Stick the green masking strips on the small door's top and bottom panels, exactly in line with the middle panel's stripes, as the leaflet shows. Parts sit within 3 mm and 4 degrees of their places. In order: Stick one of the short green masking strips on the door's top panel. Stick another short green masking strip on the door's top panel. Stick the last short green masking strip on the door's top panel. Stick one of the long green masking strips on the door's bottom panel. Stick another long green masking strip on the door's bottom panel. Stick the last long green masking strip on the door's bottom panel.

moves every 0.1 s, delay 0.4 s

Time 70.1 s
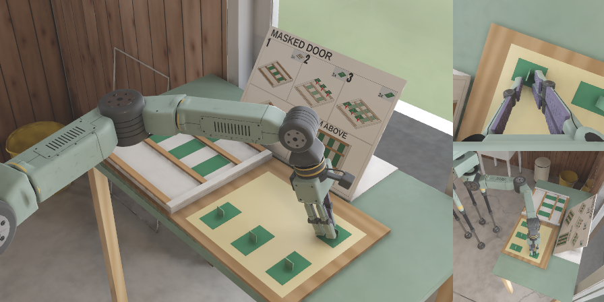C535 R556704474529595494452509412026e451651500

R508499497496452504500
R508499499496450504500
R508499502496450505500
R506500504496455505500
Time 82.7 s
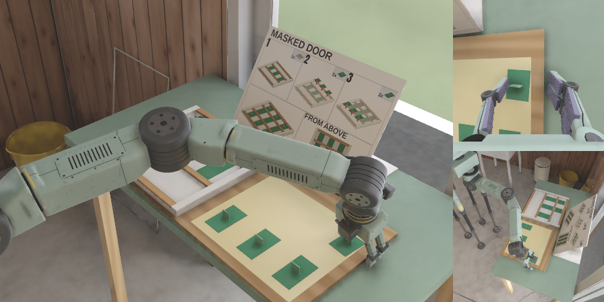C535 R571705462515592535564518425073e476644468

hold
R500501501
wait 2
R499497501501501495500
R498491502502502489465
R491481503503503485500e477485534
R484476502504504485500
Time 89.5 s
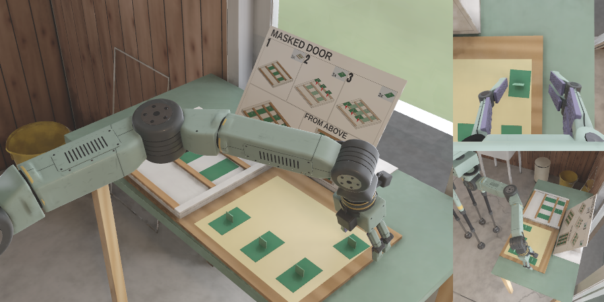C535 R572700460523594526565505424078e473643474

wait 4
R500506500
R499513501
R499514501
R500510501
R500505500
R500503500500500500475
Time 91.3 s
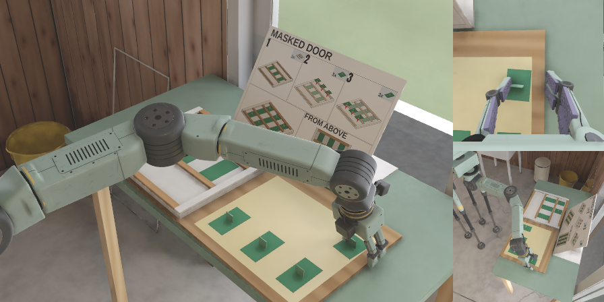C535 R572705460522594526566505425063e473645474

hold
R505498495507501506500
R508496491512501510500
R508496490511501508500
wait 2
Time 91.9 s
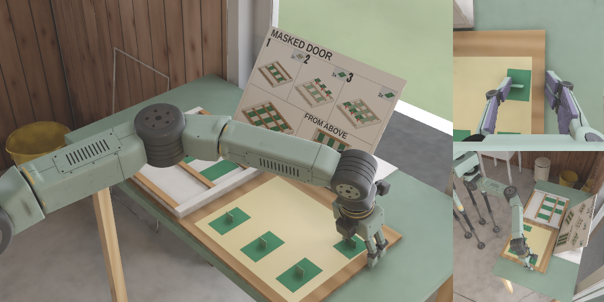C535 R572705460522594526566505425063e473645474

hold
hold
R500497501498501497500
R498492502496502493481
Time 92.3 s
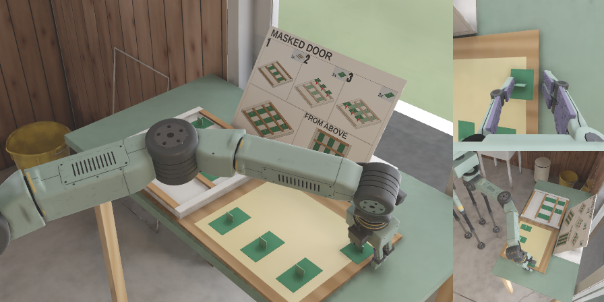C535 R574704458513592536564520426053e479645461

R494485504495502491500
R491482505495502491500
R491485505494502492500
R493490504494502492500
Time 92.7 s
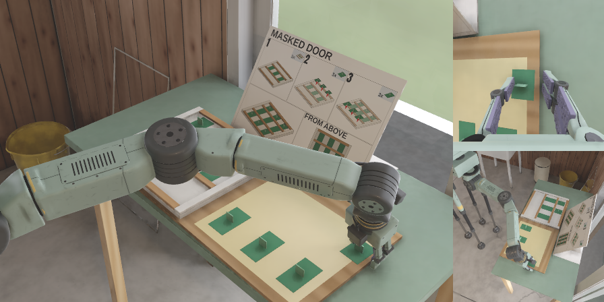C535 R574704458515592536564519425053e479645462

R495495502496501495500
R496498502
hold
R499500500
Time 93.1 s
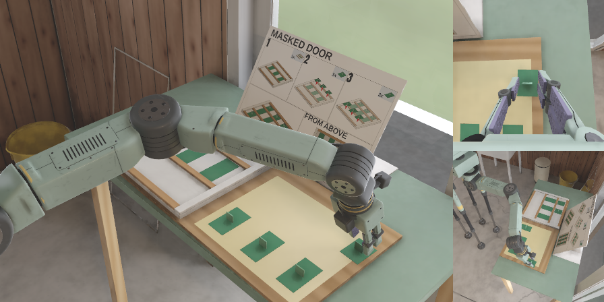C535 R571698460527592529563505423034e471640476

hold
hold
hold
R503510501
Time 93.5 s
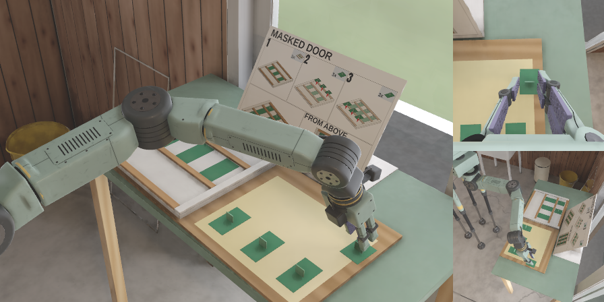C535 R570696460532591525563500422034e467640481

R506518501500501500493
R506518502
R504511502
R502505501
hold
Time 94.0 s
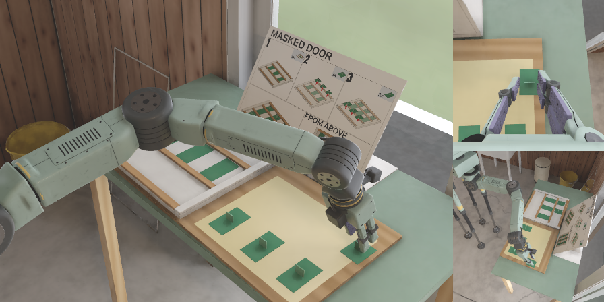C535 R570699461532591525563500422034e467640481

R500499500
R500498500500500500473
R500497500
R500497500
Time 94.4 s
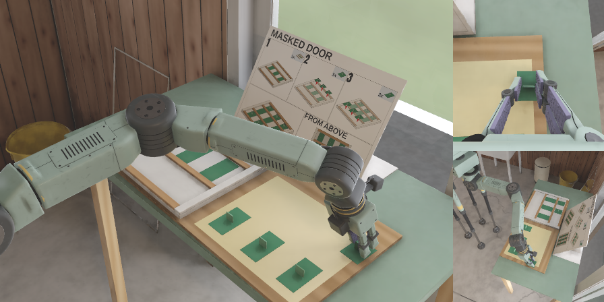C535 R572703461532591525562500422027e469643480

R500497500
R500495500
R500494500
hold
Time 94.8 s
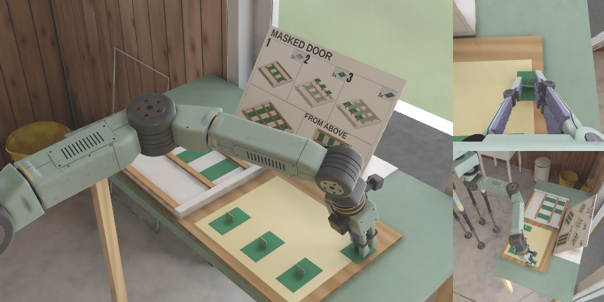C535 R572702461532591525562500422022e469643480

R500493500
hold
hold
hold
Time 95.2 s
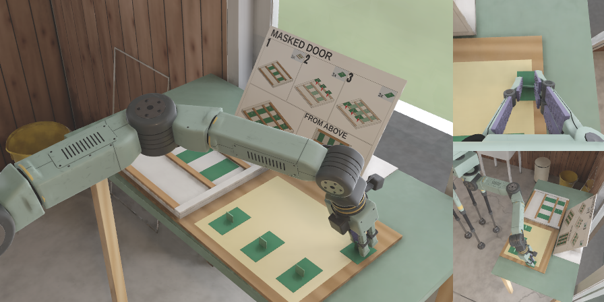C535 R572702461532592525562500422021e468643480

R499499501
R497502502
R494502506
R491499510
R488500514
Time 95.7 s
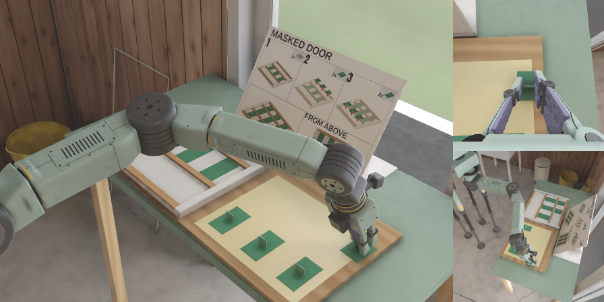C535 R572702461532592525562500422021e468643480

R487500516
R489500512
R493500509501500501538
R497500503
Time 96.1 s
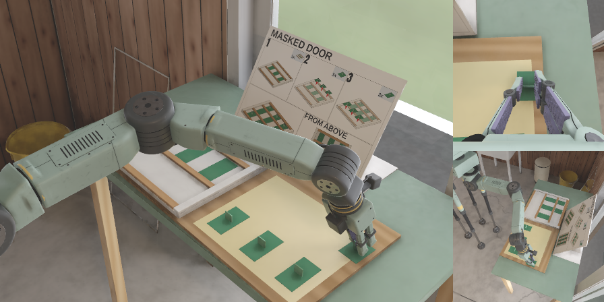C535 R571702462533591524562499421021e467643482

R501500499
R503501495500499503500
R503502495500498504500
R502501495500498504500
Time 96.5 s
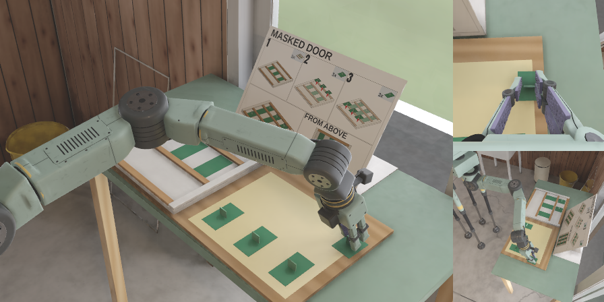C535 R568702466533591525562499421028e464642485

R501501496500498504500
R502500496500498504500
R503501496500498504500
hold
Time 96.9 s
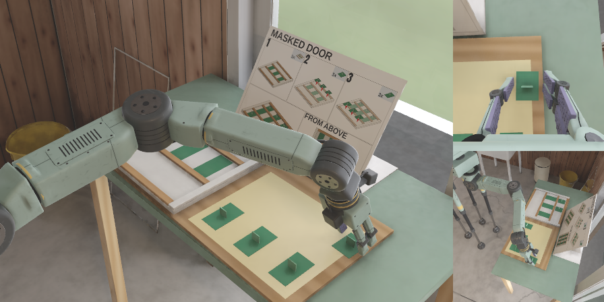C535 R569702465530592526563501422055e466642483

hold
hold
hold
hold
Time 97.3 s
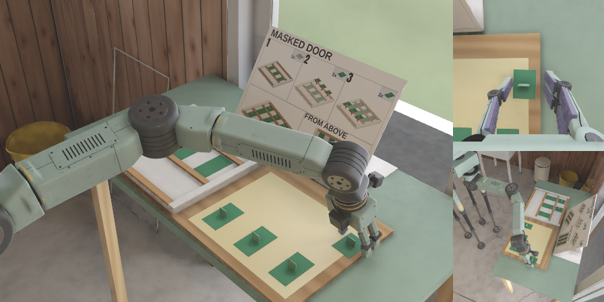C535 R570702463523594526565505424059e470643478

R500503500501499501500
R500506500501499502500
R501506500501499502500
R501504500501499501478
hold
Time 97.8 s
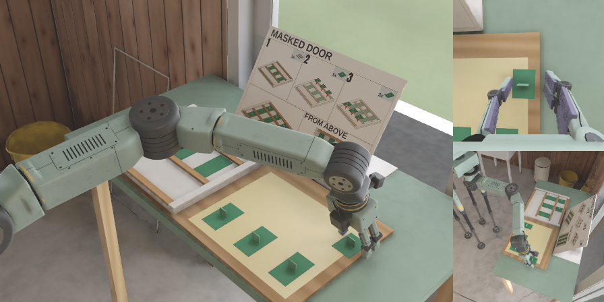C535 R570703463523594526565505424059e470643477

hold
hold
hold
R500500500501501501500
